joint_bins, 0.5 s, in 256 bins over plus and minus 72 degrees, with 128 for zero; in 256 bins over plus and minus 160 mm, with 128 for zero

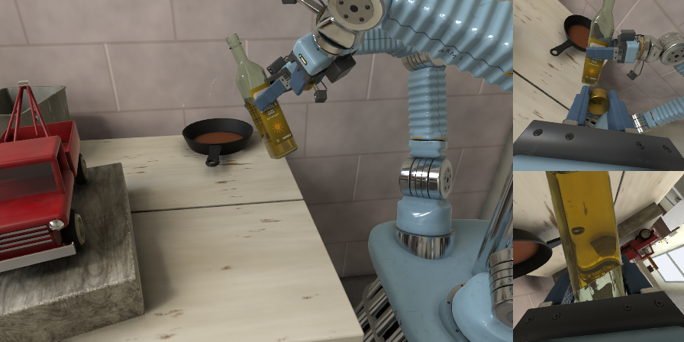R joints -46 -6 -26 102 -5 33 7, 533 -126 898, 73 45 -52, -29 88 37, 66. L joints -22 8 5 68 20 82 154, 447 32 990, 17 -75 -64, -82 -47 33, 31. Torso joints 220. Camera 539 636 1132, -1 -88 -47, -100 1 -1

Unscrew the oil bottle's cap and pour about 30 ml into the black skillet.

130 131 117 128 165 127 123 152 128 128 128 128 128 128 128 0 128
